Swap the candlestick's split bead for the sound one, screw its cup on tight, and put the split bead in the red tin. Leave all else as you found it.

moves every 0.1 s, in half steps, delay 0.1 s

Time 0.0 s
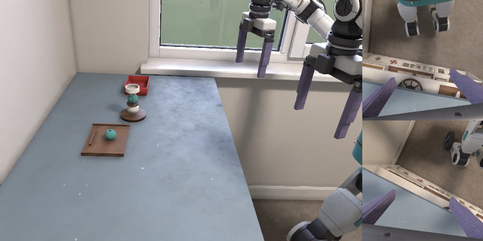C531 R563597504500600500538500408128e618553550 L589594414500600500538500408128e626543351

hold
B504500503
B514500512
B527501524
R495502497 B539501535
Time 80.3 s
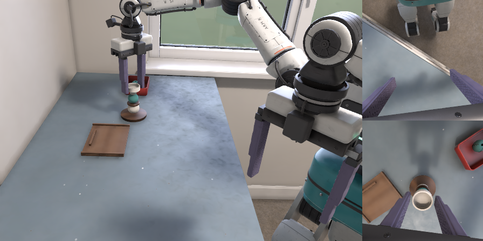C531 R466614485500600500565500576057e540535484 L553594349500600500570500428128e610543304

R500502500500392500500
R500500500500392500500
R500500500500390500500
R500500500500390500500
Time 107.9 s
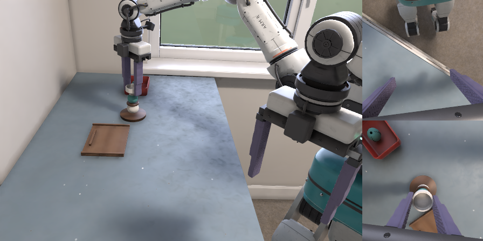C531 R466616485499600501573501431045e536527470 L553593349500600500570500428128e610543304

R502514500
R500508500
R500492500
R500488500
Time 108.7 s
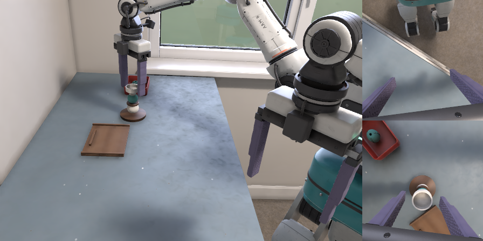C531 R466614485500600500572500430081e536526470 L553594349500600500570500428128e610543304

R502438500
R511432494e521488505
R521432491498500498500e531492520
R529442488e534494525
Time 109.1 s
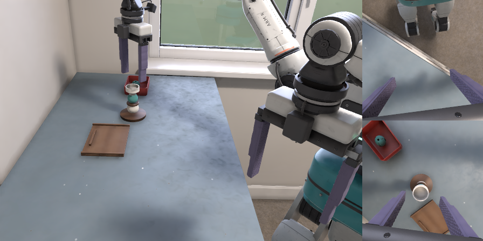C531 R467600484500600500572500430081e540523470 L553594349500600500570500428128e610543304

R530456485e536494525
R525472488e527496520
R517484493e516500514
R508494497
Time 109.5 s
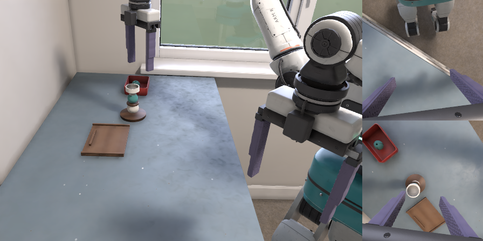C531 R473591482500600499572499430081e547522475 L553593349500600500570500428128e610543304

hold
hold
hold
hold
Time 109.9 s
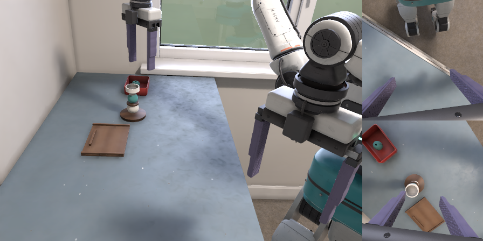C531 R474591481500600499572499430081e548522475 L553594349500600500570500428128e610543304

hold
hold
hold
hold
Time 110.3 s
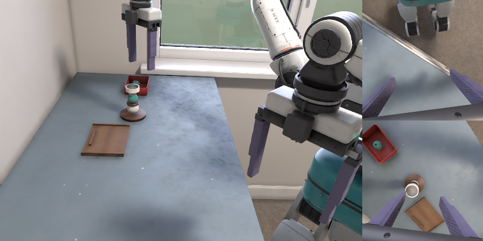C531 R474591481501600499572499430081e548522475 L553594349500600500570500428128e610543304

hold
